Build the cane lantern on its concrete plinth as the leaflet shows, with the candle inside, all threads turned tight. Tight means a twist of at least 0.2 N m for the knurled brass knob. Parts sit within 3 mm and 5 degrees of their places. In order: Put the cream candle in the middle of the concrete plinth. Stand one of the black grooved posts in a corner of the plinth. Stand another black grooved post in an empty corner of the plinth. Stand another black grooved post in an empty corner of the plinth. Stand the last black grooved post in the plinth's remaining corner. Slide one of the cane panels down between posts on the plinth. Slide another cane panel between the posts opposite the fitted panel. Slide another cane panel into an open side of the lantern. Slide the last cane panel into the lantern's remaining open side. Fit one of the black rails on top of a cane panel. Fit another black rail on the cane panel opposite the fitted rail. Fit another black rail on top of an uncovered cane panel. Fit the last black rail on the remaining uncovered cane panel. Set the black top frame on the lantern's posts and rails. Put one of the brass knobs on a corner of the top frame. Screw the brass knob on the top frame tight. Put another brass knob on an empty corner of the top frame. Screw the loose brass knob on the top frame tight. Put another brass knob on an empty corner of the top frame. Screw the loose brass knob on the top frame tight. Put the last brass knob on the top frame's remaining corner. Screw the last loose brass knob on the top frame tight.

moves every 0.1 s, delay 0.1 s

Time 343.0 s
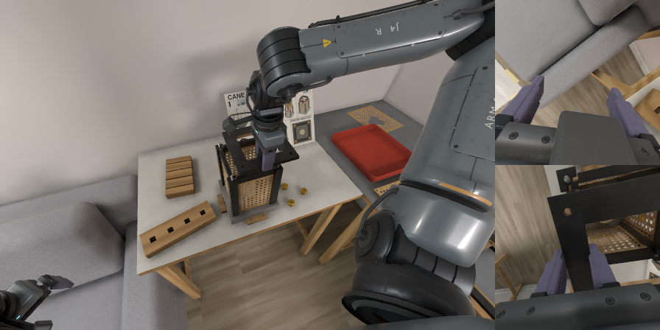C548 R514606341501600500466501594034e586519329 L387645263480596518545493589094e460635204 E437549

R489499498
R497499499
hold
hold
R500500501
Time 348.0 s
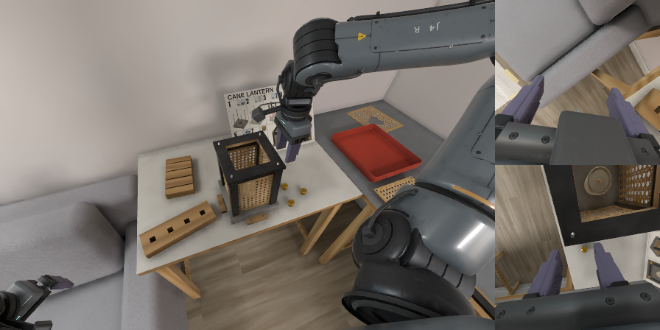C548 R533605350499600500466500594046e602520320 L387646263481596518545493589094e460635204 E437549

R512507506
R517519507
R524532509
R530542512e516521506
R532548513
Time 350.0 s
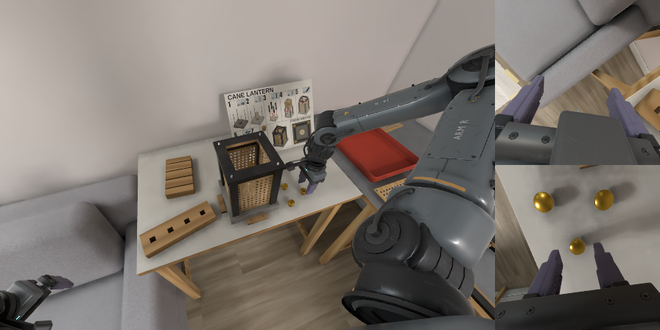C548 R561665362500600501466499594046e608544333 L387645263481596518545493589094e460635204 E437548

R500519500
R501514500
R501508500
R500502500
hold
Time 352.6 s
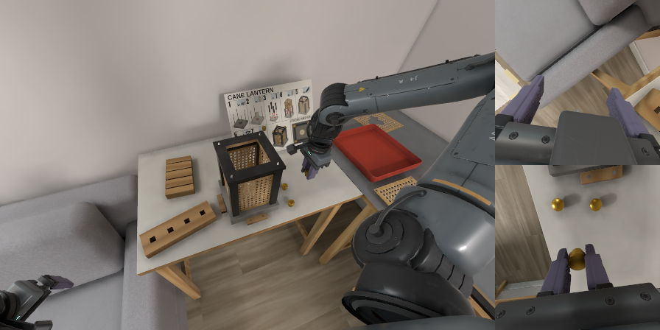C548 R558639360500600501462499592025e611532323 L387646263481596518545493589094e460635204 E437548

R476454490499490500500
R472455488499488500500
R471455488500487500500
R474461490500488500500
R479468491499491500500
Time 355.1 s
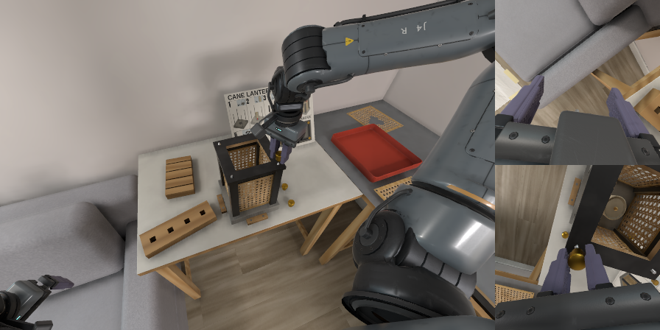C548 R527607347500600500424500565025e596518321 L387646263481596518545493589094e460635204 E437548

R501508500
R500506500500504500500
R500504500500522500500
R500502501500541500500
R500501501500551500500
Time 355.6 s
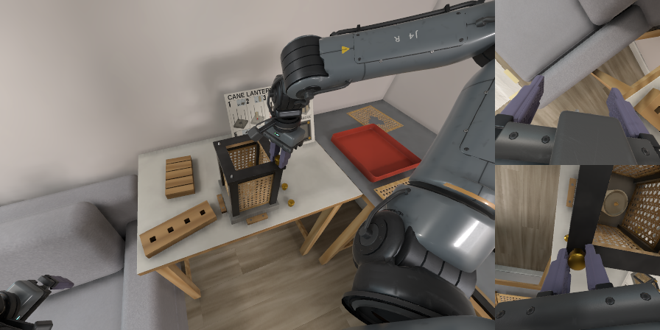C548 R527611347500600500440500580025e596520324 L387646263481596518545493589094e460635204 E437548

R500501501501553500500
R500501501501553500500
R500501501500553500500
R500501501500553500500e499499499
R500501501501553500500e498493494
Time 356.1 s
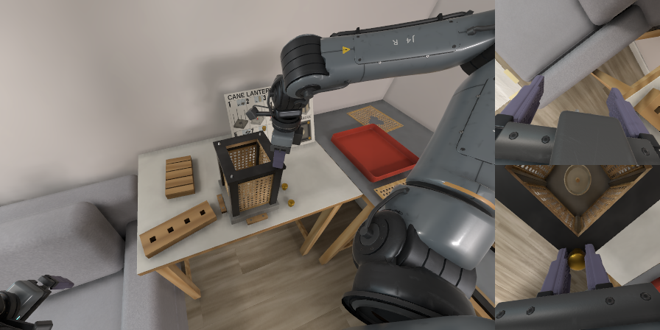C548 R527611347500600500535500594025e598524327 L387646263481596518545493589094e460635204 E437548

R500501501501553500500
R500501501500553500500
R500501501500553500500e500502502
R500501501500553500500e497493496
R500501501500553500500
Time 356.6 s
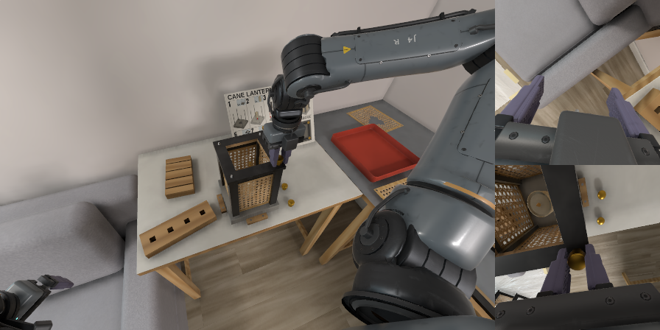C548 R527611347500600500598500522025e598524327 L387645263481596518545493589094e459635204 E437549

R500501501500553499500
R500501501500553499500e500505504
R500501501500553500500e498495496
R500501501500553500500e497493495
R500501501500553500500
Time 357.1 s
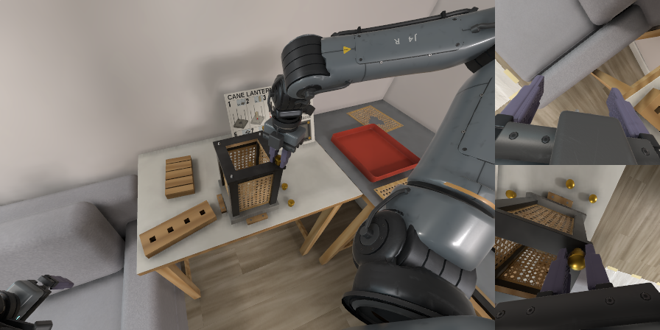C548 R527611347500600500571500430025e598523326 L387645263481596518545493589094e460635204 E437549

R500501501500553500500
R500501501500553500500e499503503
R500501501500553500500e497494496
R500501501500553500500
R500501501500553500500
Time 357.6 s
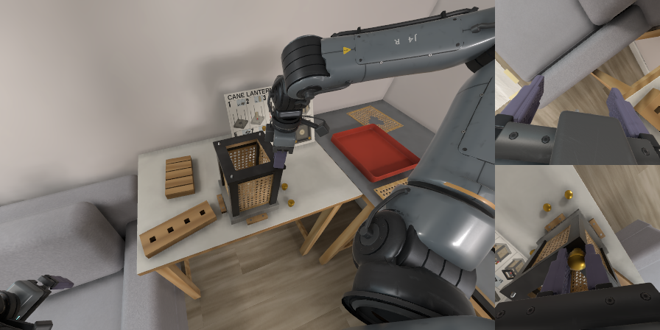C548 R527611347500600500480500402025e598523326 L387646263481596518545493589094e460635204 E437548

R500501501500553500500e500506505
R500501501500553500500e499501502
R500501501500549500500e497494496
R500501501500530500500
R500501501500511500500
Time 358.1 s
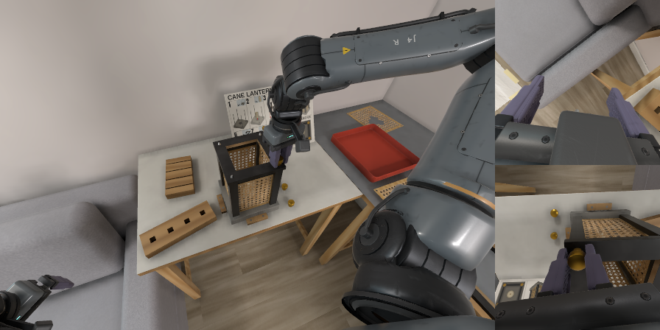C548 R527611347500600500410500457025e598523326 L387646263481596518545493589094e460635204 E437548

hold
hold
R500500500
hold
hold
hold
R500500500500500500510
R500500500500500500509
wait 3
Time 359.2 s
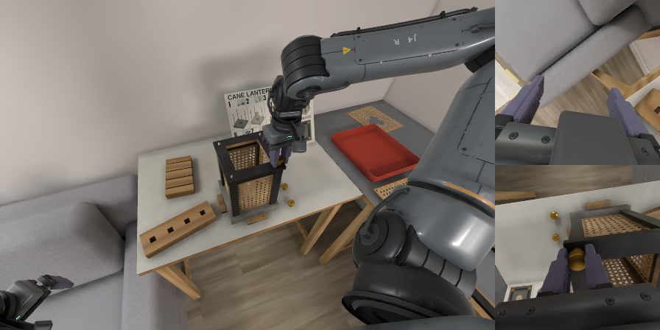C548 R527611347500600500408500461025e598523326 L387645263481596518545493589094e460635204 E437548

hold
R500500500500499500500
R500500501500482500500
R500501501500461500500
R500501500500450500500
R500501500500448500500e496491493
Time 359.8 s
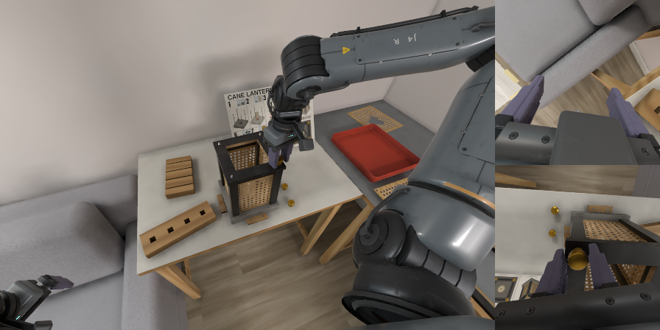C548 R527611347500600500423500436034e597522326 L387645263481596518545493589094e460635204 E437548

R500500500500447500500
R500500500500447500500e500501501
R500500500500447500500e502505505
R500500500500448500500
R500500500500448500500
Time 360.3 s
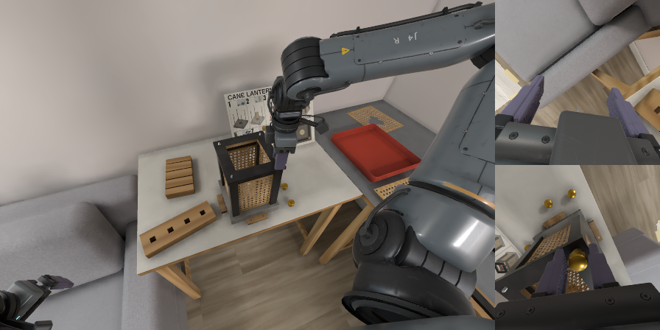C548 R527611347500600500512500401034e597521325 L387645263481596518545493589094e460635204 E437549

R500500500500448500500e500502501
R500500500500448500500e502505503
R500500500500447500500
R500500500500447500500
R500500500500448500500e499498498
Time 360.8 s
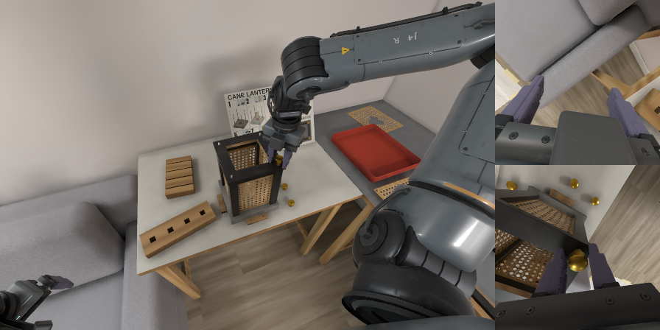C548 R527611347500600500590500457034e596521324 L387645263481596518545493589094e460635204 E437549

R500500500500448500500e502505504
R500500500500447500500
R500500500500447500500
R500500500500448500500e500498498
R500500500500447500500e503506504
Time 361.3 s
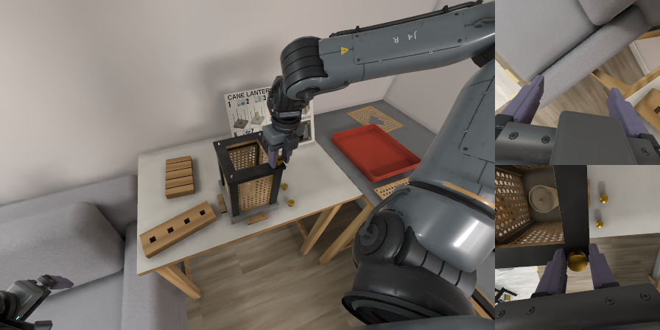C548 R527611347500600500585500553034e596520324 L387645263481596518545493589094e460635204 E437548

R500500500500447500500
R500500500500448500500
R500500500500448500500
R500500500500448500500e502504503
R500500500500447500500
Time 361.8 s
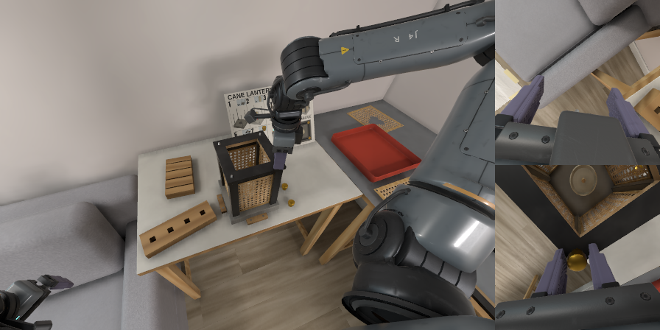C548 R527611347500600500502500600034e596519323 L387645263481596518545493589094e460635204 E437548

R500500500500447500500
R500500500500448500500
R500500500499447500500e501503503
R500500500499449500500e502507506
R500500500500465500500
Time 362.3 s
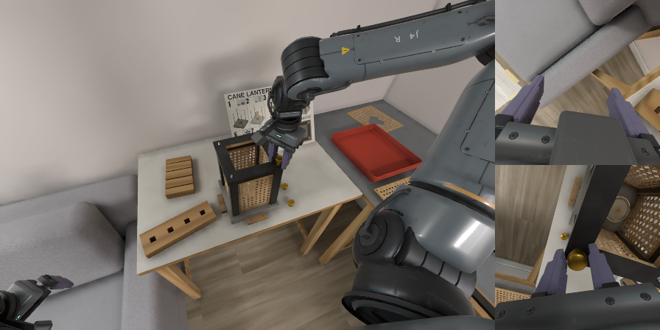C548 R527611347500600500417500555034e596520324 L387645263481596518545493589094e460635204 E437549

hold
R500500500500498500500
R500500500500500500467
hold
hold
hold
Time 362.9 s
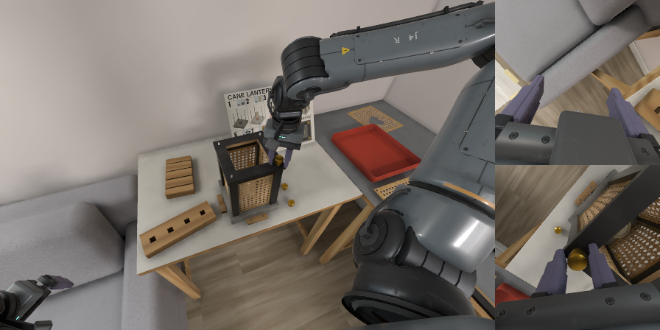C548 R527611347500600500404500527034e597521324 L387645263481596518545493589094e460635204 E437548

hold
hold
R500500500500502500500
R500500500500518500500
R500500500500539500500
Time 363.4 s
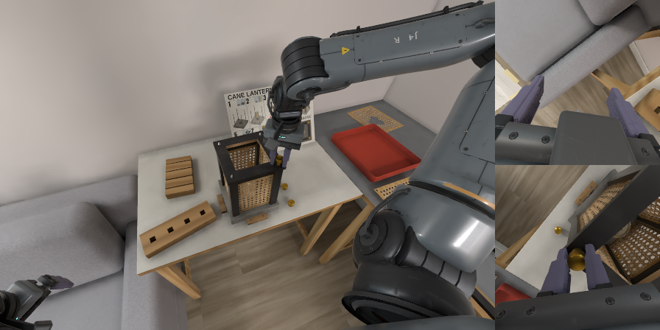C548 R527611347500600500404500528025e597521324 L387645263481596518545493589094e460635204 E437548

R500500500500550500500
R500500500500552500500
R500500501500552500500
R500500501500552500500e499496498
R500500501500552500500
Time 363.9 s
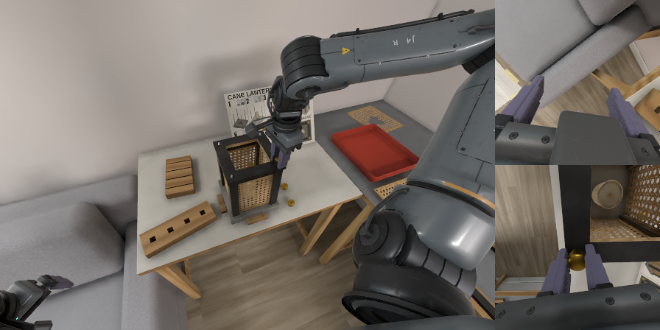C548 R527611347500600500460500592025e598524327 L387645263481596518545493589094e460635204 E437548

R500500501500553500500e500501501
R500500501500553500500
R500500501500552500500e498497498
R500500501500552500500e497493495
R500500501500552500500
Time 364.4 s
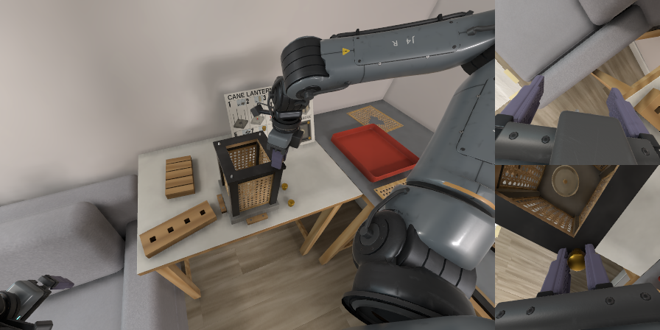C548 R527611347500600500556500583025e598524327 L387646263481596518545493589094e460635204 E437549

R500500501500552500500
R500500501500553500500
R500500501500553500500e497495496
R500500501500552500500
R500500501500552500500e499500500
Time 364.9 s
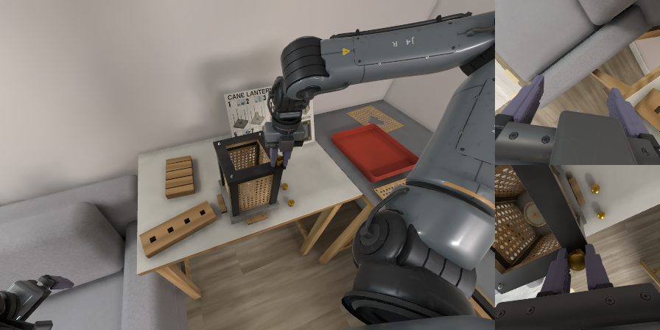C548 R527611347500600500600500508025e598524327 L387646263481596518545493589094e460635204 E437548

R500500501500552500500
R500500501500553500500e498497498
R500500501500553500500e497493495
R500500501500553500500
R500500501500553500500
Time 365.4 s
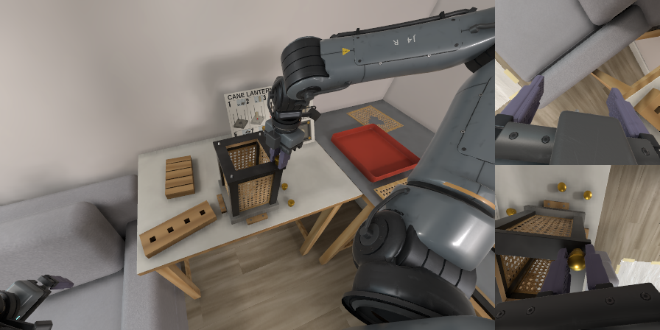C548 R527611347500600500552500415025e597523326 L387645263481596518545493589094e460635204 E437548

R500500501500552500500e500501501
R500500501500552500500e497493495
R501500501500552500500
R501500501500553500500
R500500501500553500500e501505505
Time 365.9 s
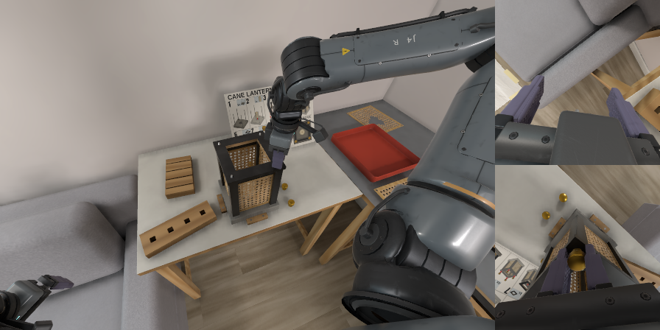C548 R527611347500600500457500410025e598523326 L387645263481596518545493589094e460635204 E437548

R500500500500551500500
R500500500500534500500
R500500500500514500500
hold
hold
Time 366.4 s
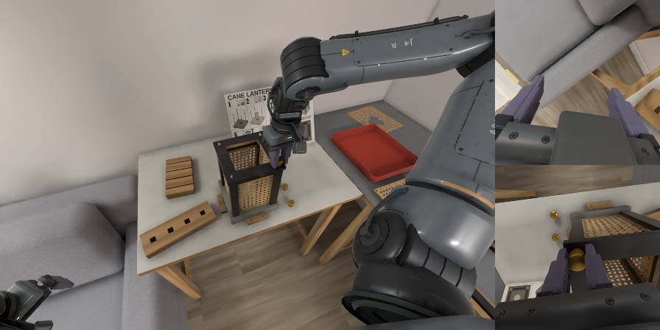C548 R527612347500600500408500460025e598526328 L387646263481596518545493589094e460635204 E437548

R500500500500499500510
R500500500500500500509
R500500500500500500500
hold
R500500500500498500500
R500500500500482500500
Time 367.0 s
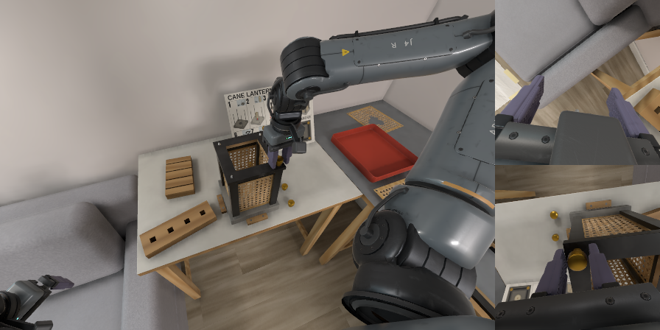C548 R527612347500600500408500460034e598526328 L387646263481596518545493589094e460635204 E437548

R500500500500461500500
R500500500500450500500
R501500500500448500500e497491492
R501500500500448500500
R500500500500447500500
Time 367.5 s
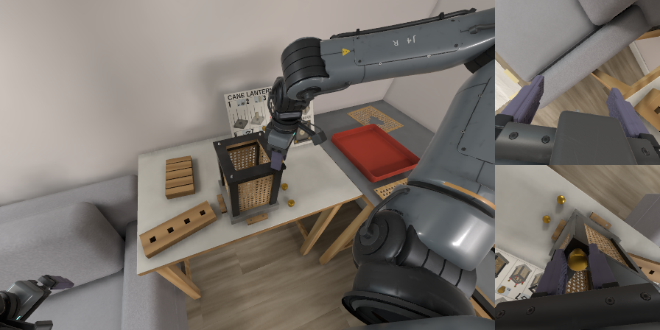C548 R528612347500600500464500407034e598523326 L387646263481596518545493589094e460635204 E437548

R499499500500447500500
R500500500500448500500
R500500500500448500500e499499500
R500500500500448500500e500503502
R500500501500448500500
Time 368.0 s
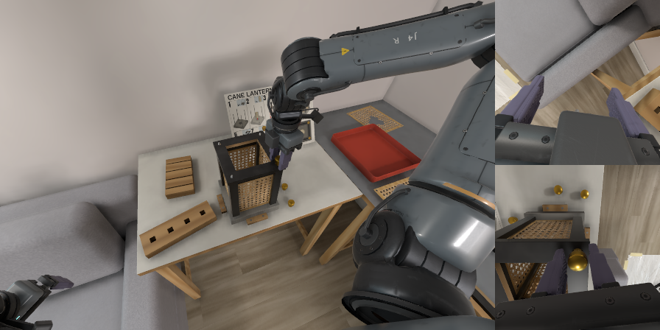C548 R527611347500600500559500419034e596521324 L387645263481596518545493589094e460635204 E437548

R500500500500447500500
R500500500501447500500e501501502
R500500500500448500500e502505505
R500500500500448500500
R500500500500447500500
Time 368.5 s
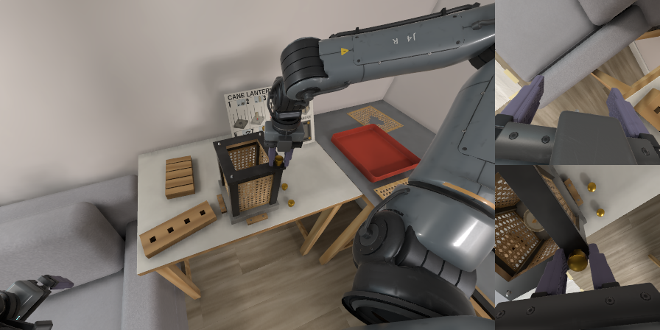C548 R527612347500600500600500506034e597521325 L387646263481596518545493589094e460635204 E437548

R500500500500448500500e499498498
R500500500500448500500e502505503
R500500500500447500500
R500499500500447500500
R500500500500448500500e500498499
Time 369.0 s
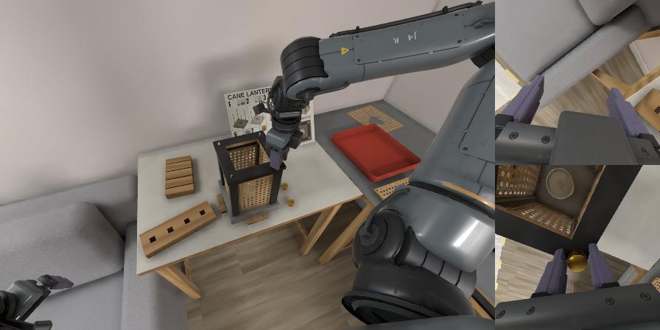C548 R527611347500600500549500587034e596521324 L387645263481596518545493589094e460635204 E437548

R500500500500448500500e503506505
R500500500500447500500
R500500500500447500500
R500500500500448500500
R500500500500448500500e501504503
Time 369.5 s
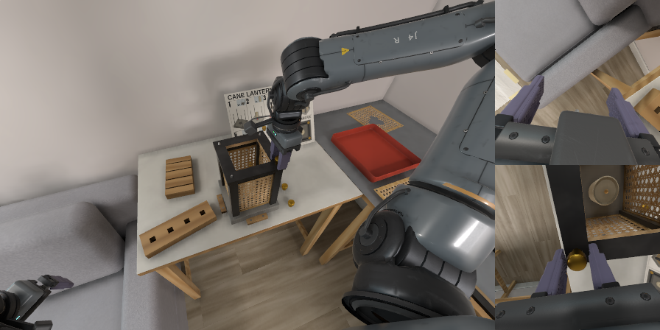C548 R527611347500600500453500588034e596520324 L387645263481596518545493589094e460635204 E437548

R500500500500448500500
R500500500500449500500
R501500500500465499500
hold
R499500500500498500500
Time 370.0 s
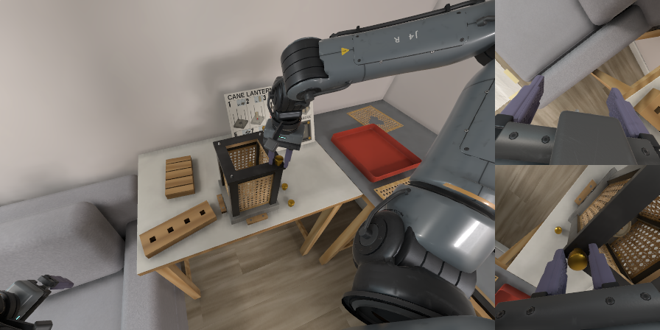C548 R527611347501600500404500527034e596519323 L387645263481596518545493589094e460635204 E437548

R500500500500500500467
R500500500
hold
hold
hold
hold
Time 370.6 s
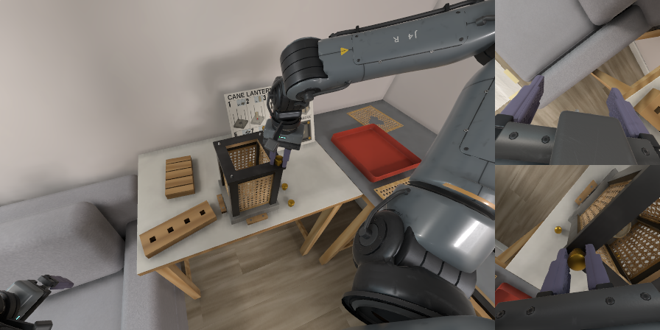C548 R527611347501600500404500527025e596519323 L387645263481596518545493589094e460635204 E437548

R500500500500501500500
R500500500500518501500
R500500500500539501500
R500500500500550500500
R500500500500552500500
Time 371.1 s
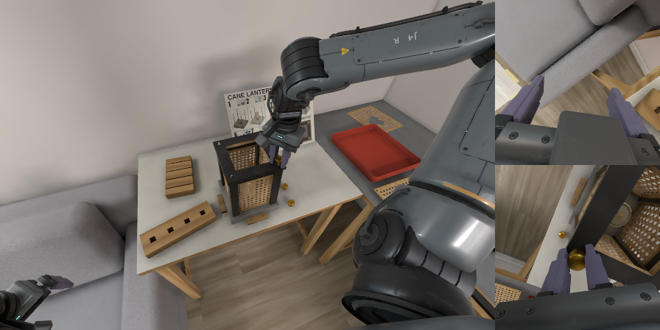C548 R527611347500600500421500561025e596521324 L387645263481596518545493589094e460635204 E437548

R500500500500552500500
R500500501500552500500
R500500501500553500500e501500500
R500500501500553500500e499496497
R500500501501553500500
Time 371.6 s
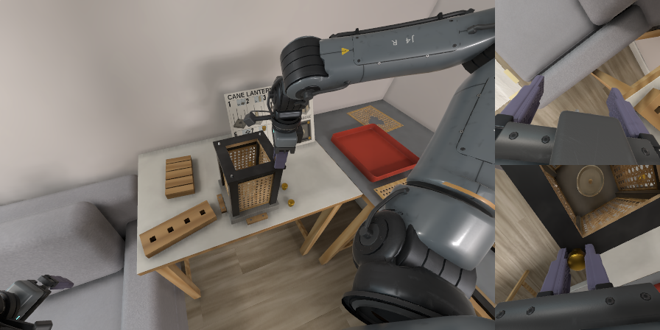C548 R527611347500600500509500600025e597524327 L387645263481596518545493589094e460635204 E437548

R500500501501552500500
R500500501501552500500e500500500
R500500501501553500500e497492495
R500500501500552500500
R500500501500552500500
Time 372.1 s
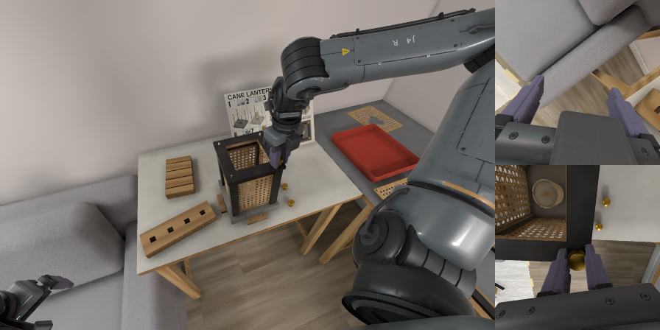C548 R527612347500600500589500546025e597523326 L387646263481596518545493589094e460635204 E437548

R500500501501552500500e500504503
R500500501501553500500e497493495
R500500501500553500500
R500500501500552500500e499501501
R500500501500552500500
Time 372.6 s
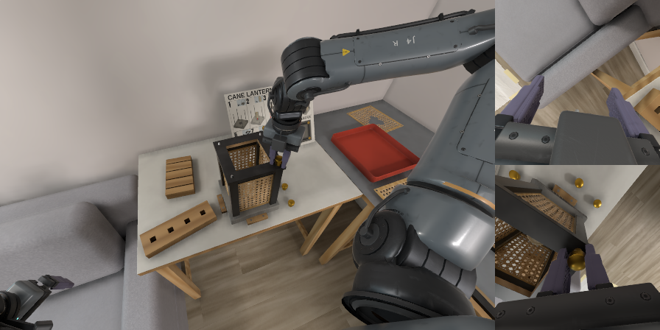C548 R527612347500600500587500451025e598524327 L387646263481596518545493589094e460635204 E437548

R500500501500553500500e499501501
R500500501500553500500e497494495
R500500501500553500500
R501500501500552500500
R501500501500552500500e501504504
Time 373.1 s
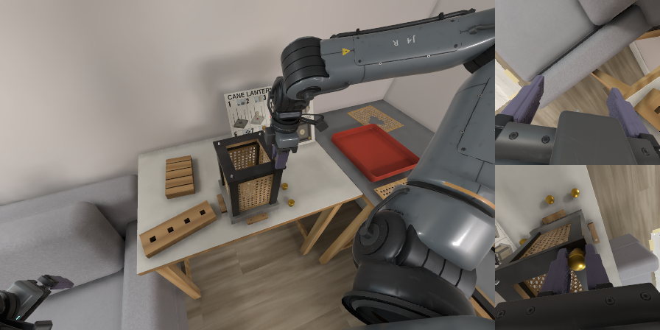C548 R527611347500600500505500400025e598524327 L387645263481596518545493589094e460635204 E437549

R500500501500552500500e497493496
R500500501500553500500e497493495
R500500501500553500500
R500500500500551500500
R500500500500535500500
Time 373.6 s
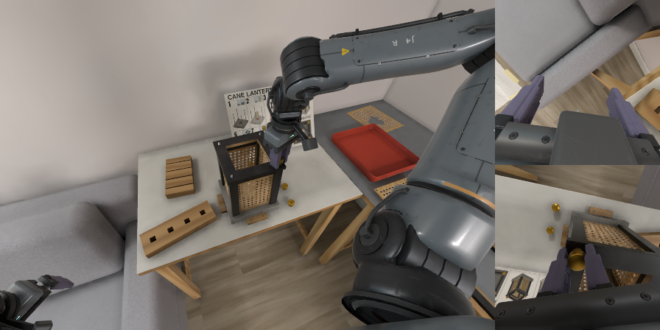C548 R527611347500600500419500441025e597524327 L387645263481596518545493589094e460635204 E437549

hold
hold
R500500500500500500500
R500500500500500500510
R500500500500500500509
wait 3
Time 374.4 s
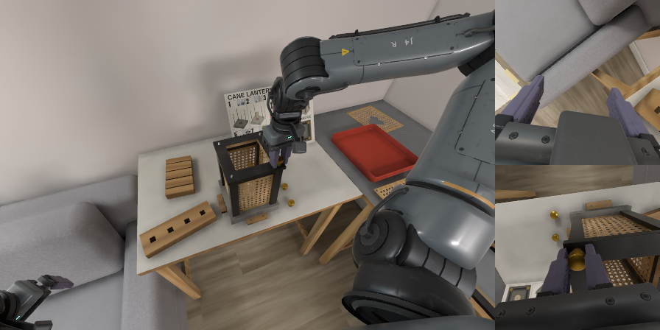C548 R527612347500600500408500460028e598525328 L387645263481596518545493589094e460635204 E437548

hold
R500500500500499500500
R500500500500482500500
R500500500500461500500e498493495
R501500500500450500500
R500500500500448500500
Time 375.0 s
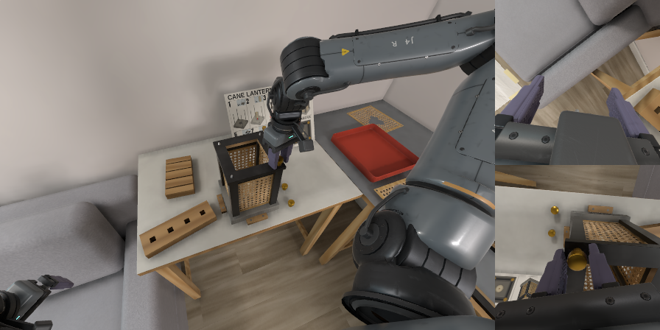C548 R527612347500600500424500435034e597524327 L387645263481596518545493589094e460635204 E437549

R500500500500448500500
R500500500500447500500e496490493
R500500500500448500500
R500500500500448500500e500503502
R500500500500447500500
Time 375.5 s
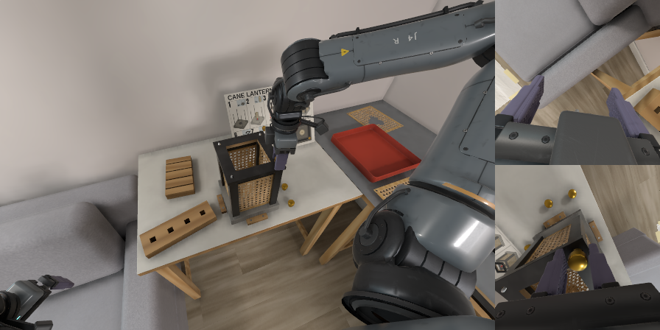C548 R527612347500600500503500400034e596520324 L387646263481596518545493589094e460635204 E437548

R500499500500447500500
R500500500500448500500
R500500500500448500500e500503503
R500500500500448500500e502506505
R500500500500448500500
